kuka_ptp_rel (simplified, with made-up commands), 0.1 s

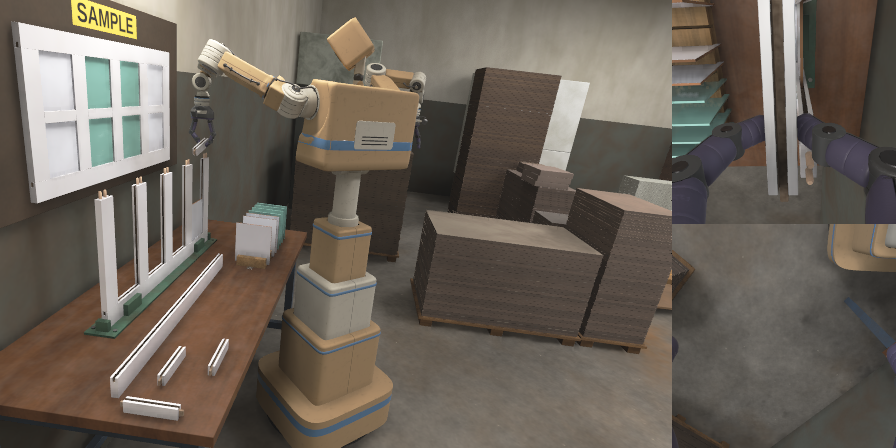R joints 116 2 71 133 83 30 38, 172 -497 1229, 0 0 -100, 0 100 0, 126, tips 0 -74 146, 0 74 147. L joints 126 46 -133 82 -78 28 -12, 414 440 1186, -1 -3 -100, 66 75 -3, 11, tips 0 13 145, 0 -14 146. Torso joints 684. Base. Camera -1280 1070 1453, 74 -60 -30, -60 -80 11

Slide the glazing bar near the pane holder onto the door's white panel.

R: PTP_REL {A1 0.03, A2 0.04, A3 -0.06, A4 0.08, A5 -0.02, A6 0.02, A7 -0.14}
L: PTP_REL {A1 -1.77, A2 -0.33, A3 -0.12, A4 -1.43, A5 1.29, A6 -0.28, A7 -0.43}
L: GRIP(0.0)
